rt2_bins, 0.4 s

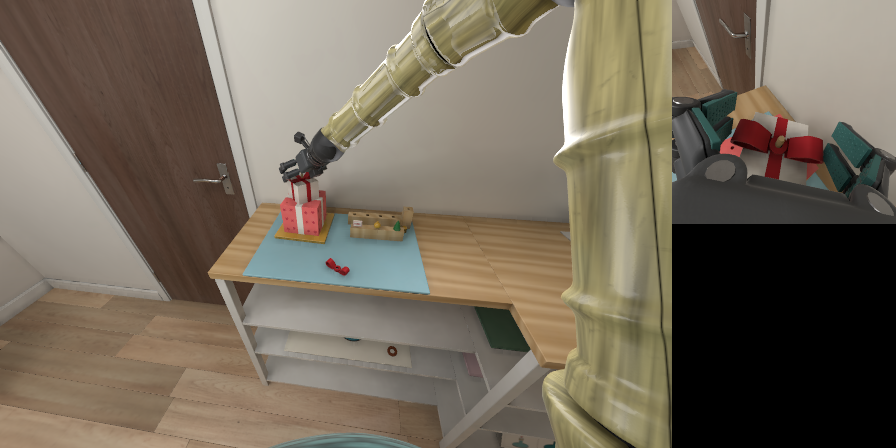R 894 12 235, 72 37 -58, 46 -89 -1, 112. Camera 138 -12 544, 81 -11 -58, -13 -99 0

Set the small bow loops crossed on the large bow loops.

0 125 126 142 128 128 130 0
